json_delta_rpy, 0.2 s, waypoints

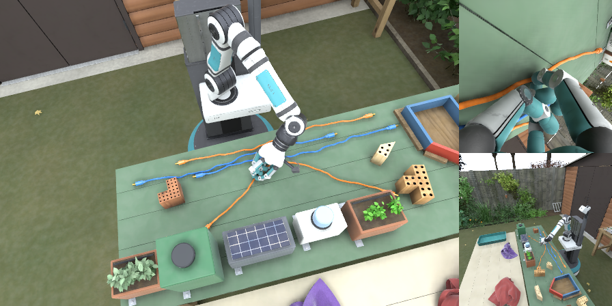R 547 66 13, 32 -61 -72, -24 -79 56, 26, tips 0 30 95, 6 -3 145, 16 22 108, -3 5 148, 16 4 113. Base. Camera 986 -10 1028, -48 -1 -88, 16 98 -10

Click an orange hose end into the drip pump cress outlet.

{"arm": {"position": {"x": 0.3, "y": 0.0, "z": -0.2}, "rotation": {"roll": 0.0, "pitch": 0.1, "yaw": 0.0}, "grip": 0.19, "thumb": {"thumb_x": 0.0, "thumb_y": -2.2, "thumb_z": 5.0}, "index": {"index_x": 10.0, "index_y": -2.0, "index_z": 1.0}, "middle": {"middle_x": 0.4, "middle_y": 0.6, "middle_z": 0.3}, "ring": {"ring_x": -6.0, "ring_y": 7.0, "ring_z": 2.0}, "little": {"little_x": 2.8, "little_y": 1.7, "little_z": -6.2}}}
